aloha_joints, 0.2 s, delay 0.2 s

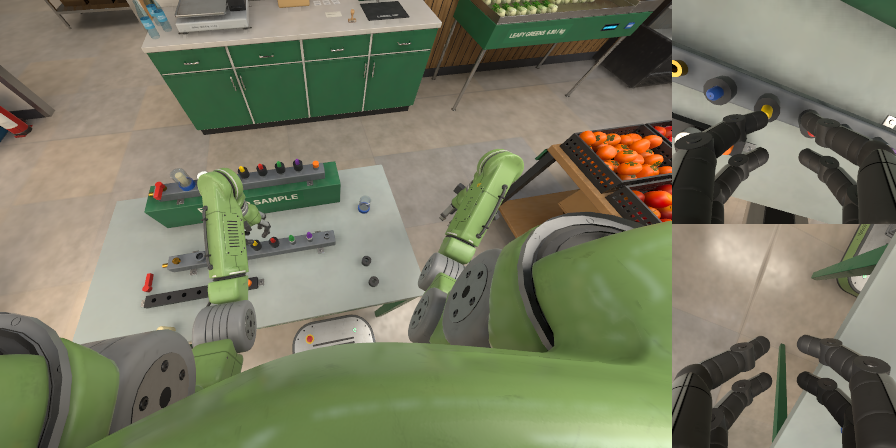R joints 41 1 36 78 114 155 -43, 411 -474 969, -1 0 -100, -42 91 0, 22, tips 18 -19 146, 18 19 147, -18 19 146, -18 -19 146. L joints 0 -22 67 66 125 142 -125, 470 198 969, -1 0 -100, 35 -94 0, 27, tips 18 22 147, 18 -22 147, -18 -22 147, -18 22 146. Torso joints 819. Base. Head -10 62. Camera 112 -7 1646, 45 -9 -89, -18 -98 0
[-0.006, -0.390, 1.165, 1.149, 2.174, 2.479, -2.173, 0.22, 0.018, 0.022, 0.147, 0.018, -0.022, 0.147, -0.018, -0.022, 0.147, -0.018, 0.022, 0.146, 0.718, 0.021, 0.629, 1.367, 1.984, 2.713, -0.745, 0.18, 0.018, -0.019, 0.146, 0.018, 0.019, 0.147, -0.018, 0.019, 0.146, -0.018, -0.019, 0.146, 0.819, 0.000, 0.000, 0.000, -0.179, 1.079]

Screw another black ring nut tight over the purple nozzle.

[0.001, -0.347, 1.139, 1.117, 2.186, 2.466, -2.169, 0.22, 0.018, 0.022, 0.147, 0.018, -0.022, 0.147, -0.018, -0.021, 0.147, -0.018, 0.022, 0.147, 0.700, 0.046, 0.606, 1.355, 1.988, 2.699, -0.719, 0.18, 0.018, -0.019, 0.146, 0.018, 0.019, 0.147, -0.018, 0.020, 0.147, -0.018, -0.019, 0.147, 0.819, -0.067, -0.026, 0.000, -0.181, 1.078]
